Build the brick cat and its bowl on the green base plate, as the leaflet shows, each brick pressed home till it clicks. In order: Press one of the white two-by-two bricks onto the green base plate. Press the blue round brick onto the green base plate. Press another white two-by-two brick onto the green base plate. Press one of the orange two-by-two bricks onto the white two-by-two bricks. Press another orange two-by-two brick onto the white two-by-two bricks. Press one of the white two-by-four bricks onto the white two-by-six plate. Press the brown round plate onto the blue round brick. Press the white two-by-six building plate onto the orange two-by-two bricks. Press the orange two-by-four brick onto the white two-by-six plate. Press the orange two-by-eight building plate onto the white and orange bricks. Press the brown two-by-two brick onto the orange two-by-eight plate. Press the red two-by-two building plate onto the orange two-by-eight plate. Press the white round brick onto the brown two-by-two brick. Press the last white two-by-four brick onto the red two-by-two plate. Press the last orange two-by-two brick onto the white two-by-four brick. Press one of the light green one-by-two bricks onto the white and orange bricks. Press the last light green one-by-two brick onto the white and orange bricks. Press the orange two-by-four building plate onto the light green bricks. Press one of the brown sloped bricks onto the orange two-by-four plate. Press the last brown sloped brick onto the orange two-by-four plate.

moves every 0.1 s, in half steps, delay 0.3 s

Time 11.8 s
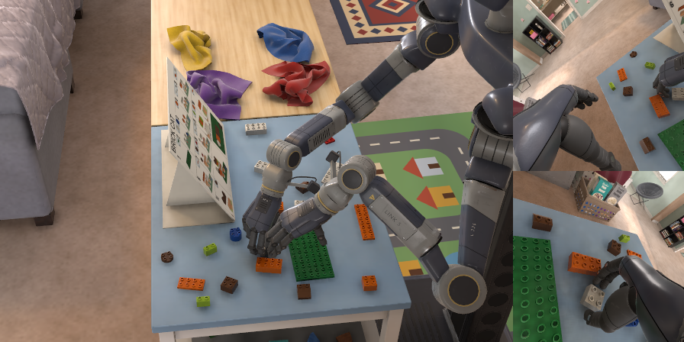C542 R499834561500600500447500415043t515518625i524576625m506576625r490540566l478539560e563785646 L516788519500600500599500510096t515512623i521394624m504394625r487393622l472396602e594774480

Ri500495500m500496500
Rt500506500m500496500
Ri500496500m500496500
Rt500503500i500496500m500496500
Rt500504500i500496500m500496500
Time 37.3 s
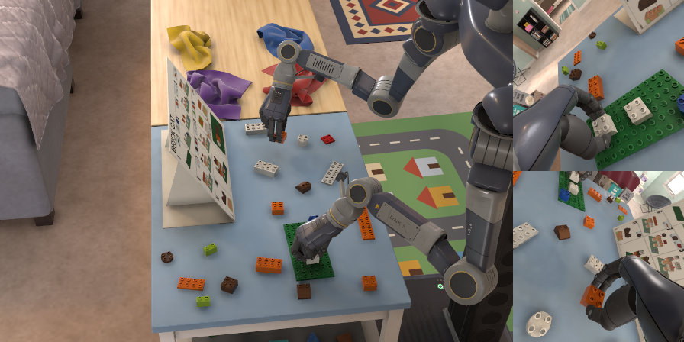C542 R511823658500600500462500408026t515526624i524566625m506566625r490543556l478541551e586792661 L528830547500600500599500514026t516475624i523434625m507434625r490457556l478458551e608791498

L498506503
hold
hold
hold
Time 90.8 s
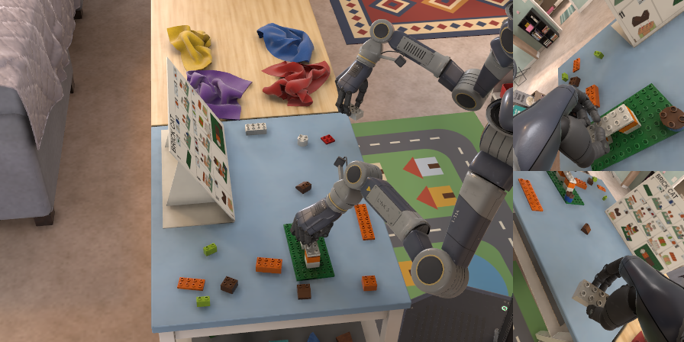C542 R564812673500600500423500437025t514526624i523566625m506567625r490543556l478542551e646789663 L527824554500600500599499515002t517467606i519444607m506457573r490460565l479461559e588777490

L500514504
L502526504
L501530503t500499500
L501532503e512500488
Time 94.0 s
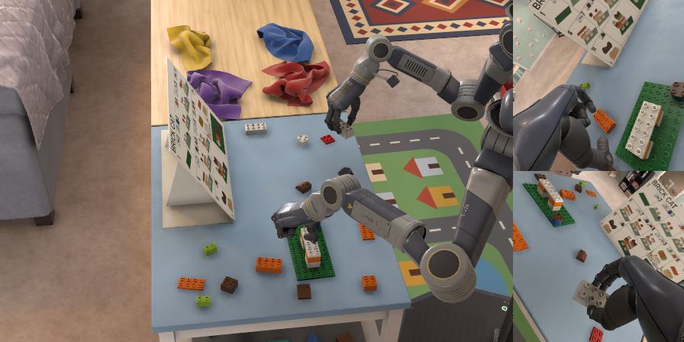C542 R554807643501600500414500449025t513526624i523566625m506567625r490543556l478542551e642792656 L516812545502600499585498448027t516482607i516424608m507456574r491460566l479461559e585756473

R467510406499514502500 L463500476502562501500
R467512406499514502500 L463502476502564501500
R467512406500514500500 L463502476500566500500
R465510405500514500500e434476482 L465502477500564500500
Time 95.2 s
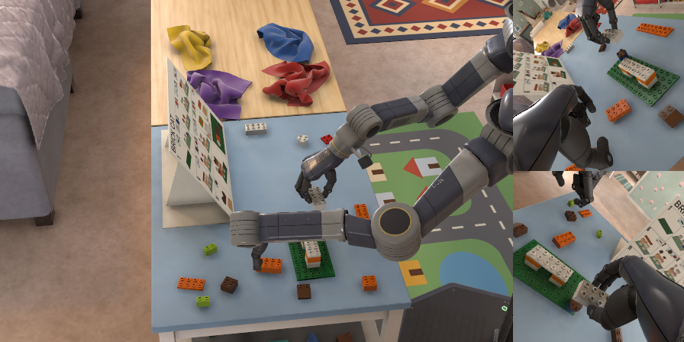C542 R531812578500600500402500480025t514526624i523566625m506567625r490543556l478542551e615784639 L496811530500600501487501401027t516482607i516424608m507456574r491460566l479461559e563747491

R492532482
R497524501
hold
R500504504
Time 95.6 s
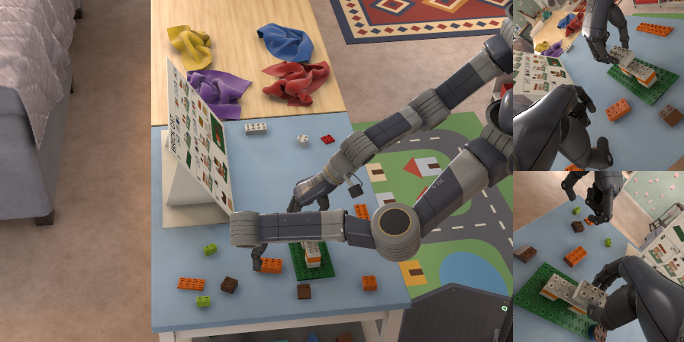C542 R526817563500600500401500487025t514526624i523566625m506567625r490543556l478542551e606778627 L496812530500600500487500401027t516482607i516424608m507456574r491460566l479461559e562747491

hold
hold
hold
hold
R499502506
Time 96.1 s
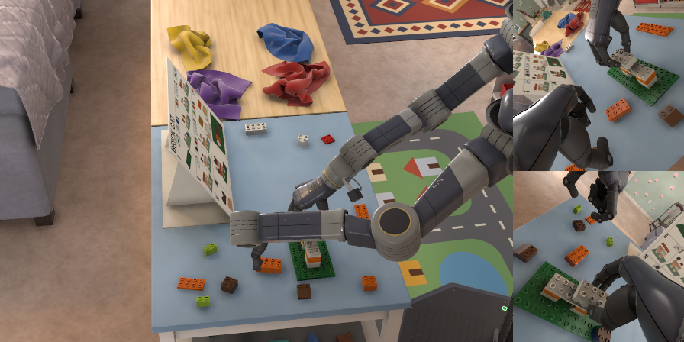C542 R526819563500600500401500488025t514526624i523566625m506567625r490543556l478542551e607779626 L496812530500600500488500401027t516482607i516424608m507456574r491460566l479461559e562747491

hold
hold
R500510507500502500500
R501516510
R499516509
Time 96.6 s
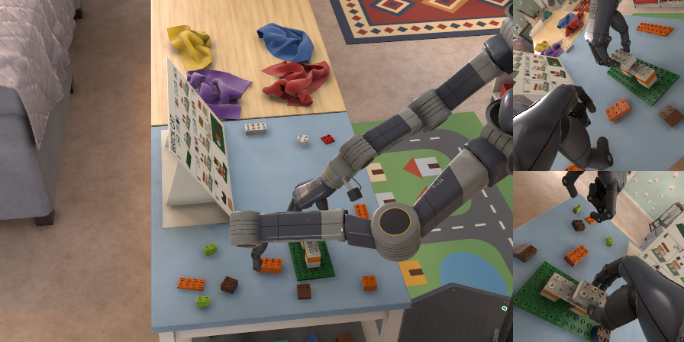C542 R526819563500600500401500488025t514526624i523566625m506567625r490543556l478542551e607779626 L496812530500600500488500401027t516482607i516424608m507456574r491460566l479461559e562747491

R499514506
hold
R502508504
hold
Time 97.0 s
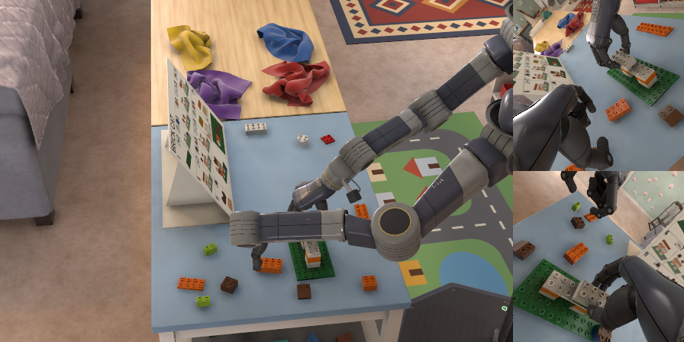C542 R526821564499600500401499488025t514526624i523566625m506567625r490543556l478542551e607779627 L496812530500600500488500401027t516482607i516424608m507456574r491460566l479461559e563747491

hold
R503504502
R506500501
hold
R501502503t506535486
R500506504
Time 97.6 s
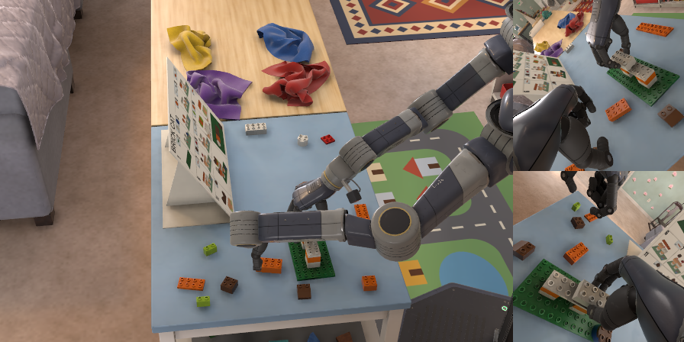C542 R526821564500600500401500488025t514526624i523566625m506567625r490543556l478542551e608779627 L496812530500600500488500401027t516482607i516424608m507456574r491460566l479461559e562747492

R500508504
R500512504
R500520504
R500526504 L501502503
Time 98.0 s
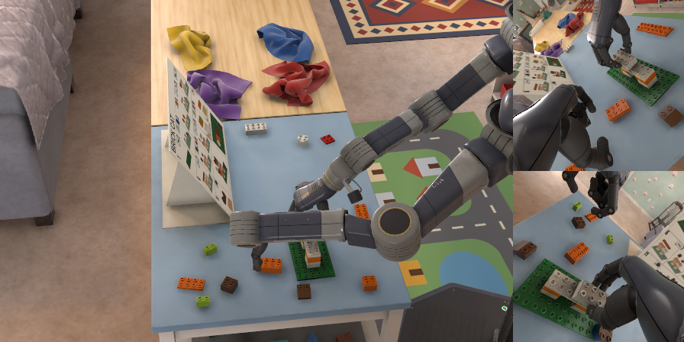C542 R526821564500600500401500488025t515526624i523566625m506566625r490543556l478542551e608780627 L496812530500600500488500401027t516482607i516424608m507456574r491460566l479461559e563747491

R500532504
R501534505t504536485i498483494m499484493
hold
R501532505502500497500
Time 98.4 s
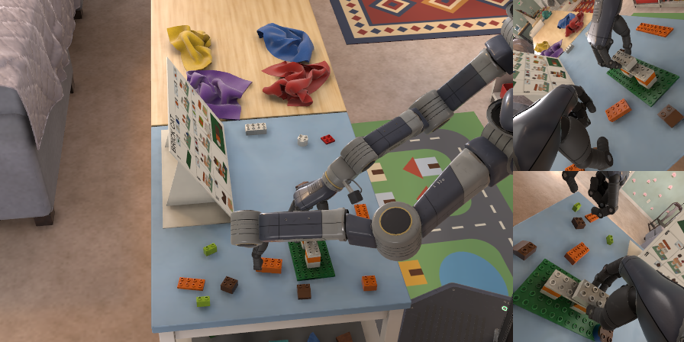C542 R526821564499600499401499488025t515526624i523566625m506566624r490543556l478542551e608780627 L496811530500600500488500401027t516482607i516424608m507456574r491460566l479461559e562747492

hold
R503528506
R503516506
R503502506
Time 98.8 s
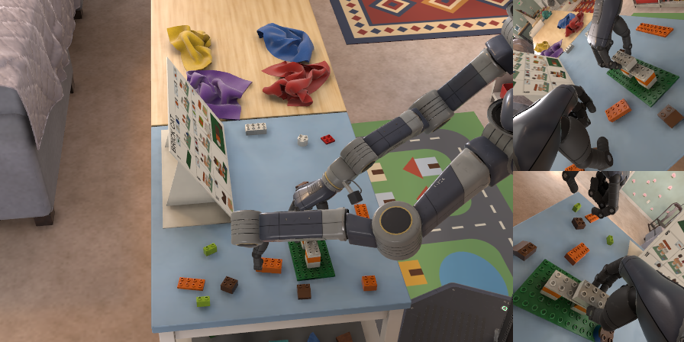C542 R526821563499600499401499488025t514524624i523565624m505565623r490543556l478542551e608779626 L497811531500600500488500401027t516482607i516424608m507456574r491460566l479461559e562747492

R501500505501496498500
R500500504500492500500
R500502504
R500506504
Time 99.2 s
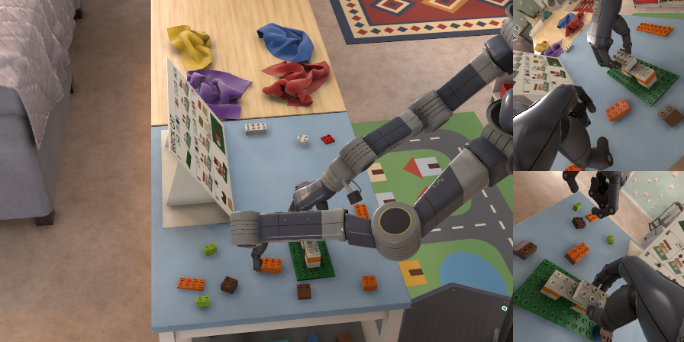C542 R526821563500600500401500488025t514525624i523565625m505565624r490543556l478542551e608779626 L496812530500600500488500401027t516482607i516424608m507456574r491460566l479461559e562747492

R500508504
R501508503
hold
hold
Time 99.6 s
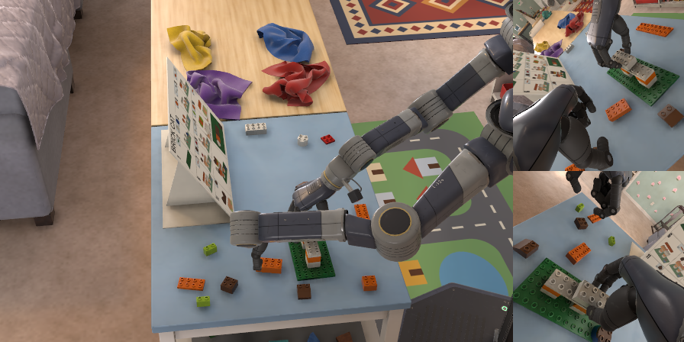C542 R526821564500600500401500485025t514525624i523565625m505565624r490543556l478542551e608780627 L496811530500600500488500401027t516482607i516424608m507456574r491460566l479461559e562747491

R500506504
hold
R500512504
R500518504
R501526503
R501530503
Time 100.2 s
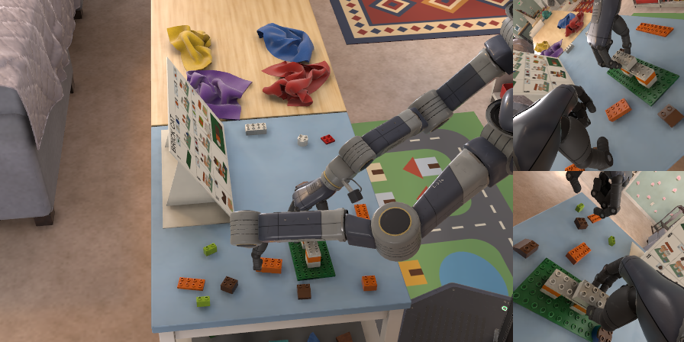C542 R526821564499600500401499485025t514525624i523565625m505565624r490543556l478542551e608780627 L496811530500600500488500401027t516482607i516424608m507456574r491460566l479461559e563747491

R501526505
R501526505
hold
hold
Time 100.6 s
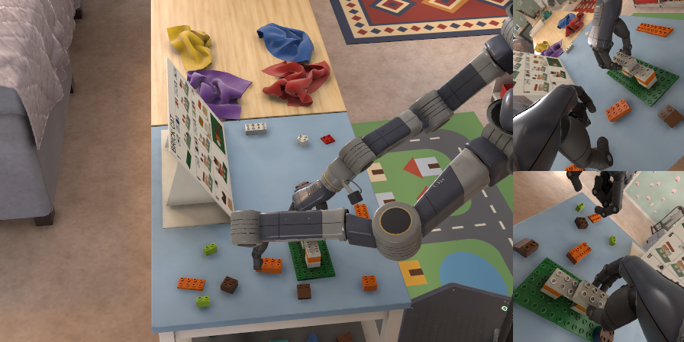C542 R526822564499600500401499485025t514525624i523565624m505565624r490543556l478542551e608780627 L496811531500600500488500401027t516482607i516424608m507456574r491460566l479461559e562747492

Lt500500501i500499502m499500501
Lt501504508i500493510m499500512
Lt503514515i502482516m498486535
Lt499524515i505475513m499463546
Lt499525508i507480506m501442537
Lt498515502m502456517
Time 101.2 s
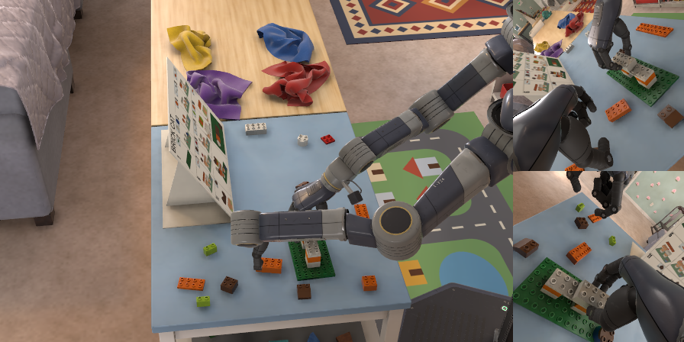C542 R526822564499600500401499485025t514525624i523565624m505565624r490543556l478542551e608780627 L496811531500600500488500401032t517485612i516419615m506457581r491460566l479461559e562747492

Lt499506500i503497500m501474502
Lt499502500m500489499
hold
R501524505t504529490i499488496m500489496 L500504504t500496501i501505501m500506500
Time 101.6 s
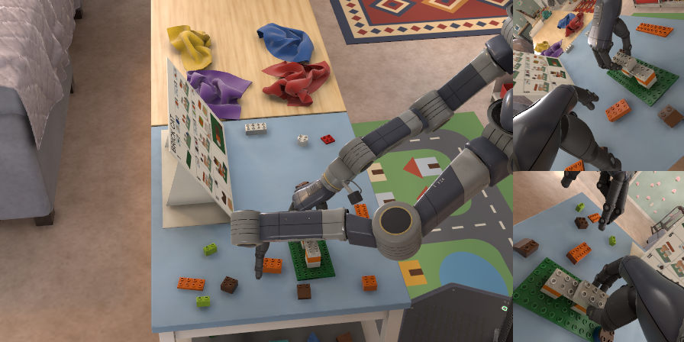C542 R526822564499600500401499485025t514525624i523565624m505565624r490543556l478542551e608780627 L496811530500600500488500401096t516510623i523395624m506402626r491460566l479461559e562747492

R501516505t501510498i500496499m500496499e487488490 L504506514t500487501i500512500m500512500
R501508505t500499500i500501500m500501500 L508510526t500485501i500510500m500512500
R502506504t500498500i500502500m500502500 L514528543t499488500i500506499m500512500
R502504504t500497500i500503500m500503500 L519548555t499490499i500508499m500512500
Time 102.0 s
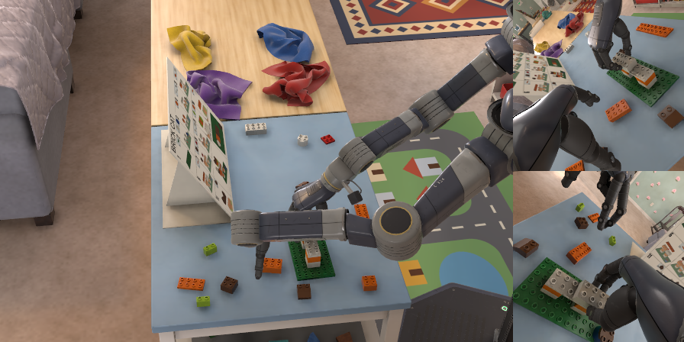C542 R526822564499600500401499485026t514524624i523565624m505565624r490543556l478542551e608780627 L497811531500600500488500401095t515509624i524400626m506399625r491460566l479461559e562747492

R501500503t500497500i500504500m500504500 L518554552t500488500i500511500m500512500e500524516
R501494503t500494500i500508501m500508501r500498504l500498504 L515552541t500488500i500511500m500511500
R506478506t501496500m501506501r500499503l500499503 L509542524t500495500i500510500m500505500
R515466511m501504501r500498507l501498506 L503530511t500497500i500505500m500504500
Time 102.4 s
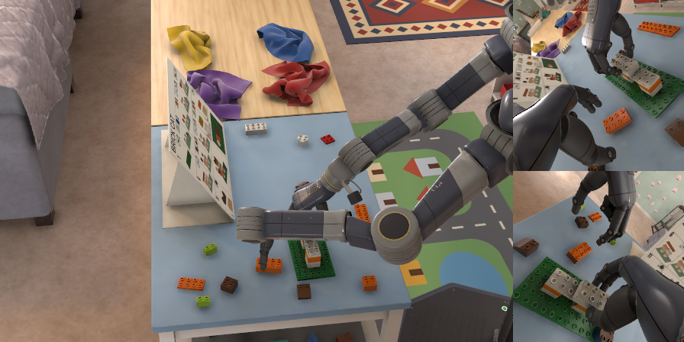C542 R526822564500600500401500485032t514521624i523568625m505568624r490543556l478542551e607779627 L500819540500600500488500401064t515493624i523412625m506415625r491460566l479461559e563751493

R542468522t501500500r500500504l500500503 L501518505t500502500i501500500m501500500
R573480538501502498500m500501500r500500504l500500503 Lt500495500i500501500m500503500
R588494547501504498500m500501500r500500502l500500502 Lt500498500i500502500m500501500
R590506548r500500502 Lt500495500i500504500m500503500
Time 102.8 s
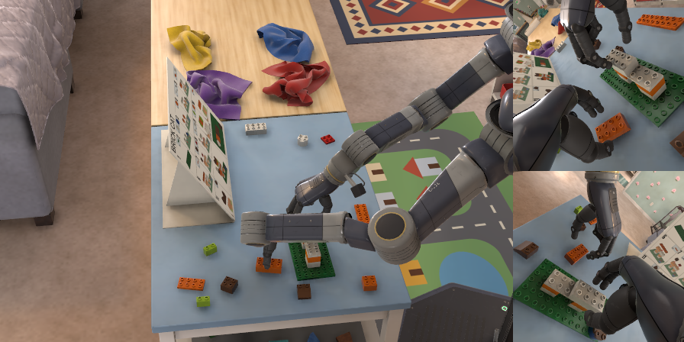C542 R529816565499600500401499485043t515517624i523575626m506575625r490541561l478540555e608780629 L501827544500600500488500401047t515484624i523423626m506423625r491460566l479461559e563755496

R589516550501504498500 Lt501500500i500501500m500499500
R586522550501508498500r500499501l501500501 Lt500501500m500499500
R579528546501508498500r500499501 Lt500501500m500499500
R566534541501506498500
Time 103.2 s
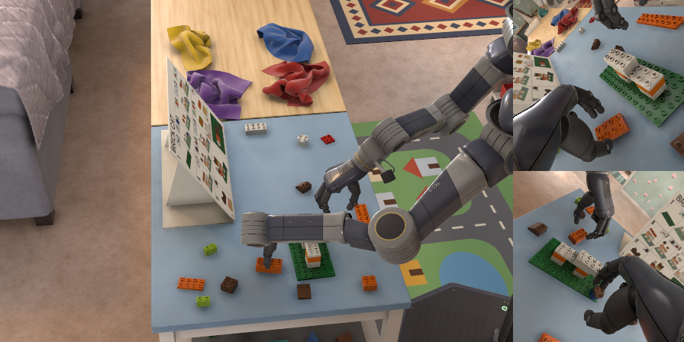C542 R550815576499600500401499488043t515517624i523576626m506576625r490541564l478540558e627792637 L501827545500600500488500401041t515481624i524425626m506425625r491460566l479461559e563755496

R541536529r500500501l500499501
R519534516r500500501
R505522507
hold
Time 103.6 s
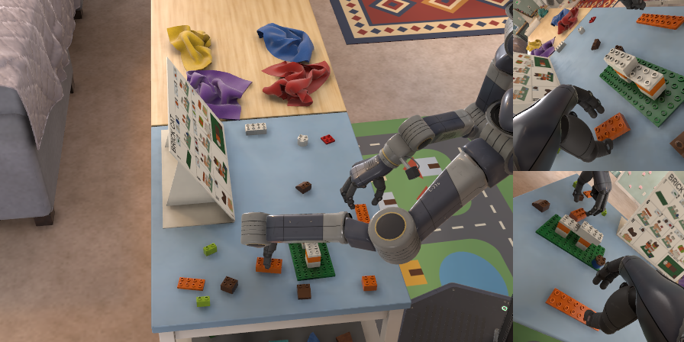C542 R564820583500600500400500493043t515517624i523576626m506576625r490540565l479540559e645797636 L501827545500600500488500401043t515482624i524424626m506424625r491460566l479461559e563755496

R500504504
hold
hold
hold
hold
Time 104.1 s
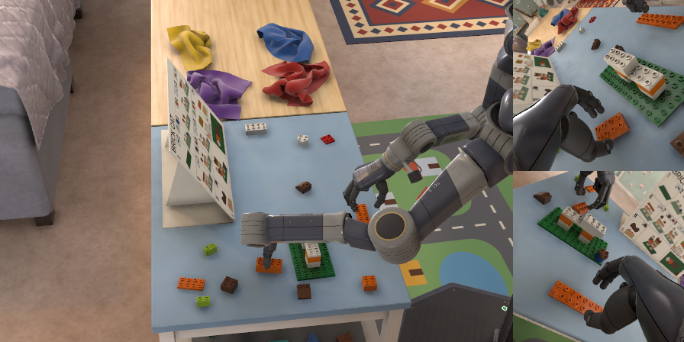C542 R565823584500600501400500492043t515517624i523576626m506576625r490540566l479539560e650798635 L501827544500600500488500401043t515482624i524424626m506424625r491460566l479461559e563755496

L502500504
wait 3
L501520503
L501538503
L500540504
L500532504
